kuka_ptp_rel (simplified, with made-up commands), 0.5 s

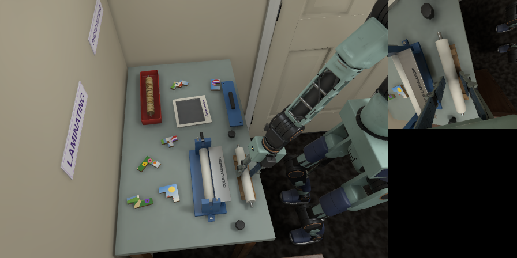R joints -16 32 -4 129 -19 3 -61, 466 82 41, 28 1 -96, -96 -5 -28, 44. Torso joints 385. Base. Camera 654 510 925, -1 -58 -82, -100 4 -2

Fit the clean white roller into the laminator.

PTP_REL {A1 -0.21, A2 0.56, A3 -0.14, A4 -0.31, A5 0.02, A6 -0.17, A7 0.11}
GRIP(20.9)
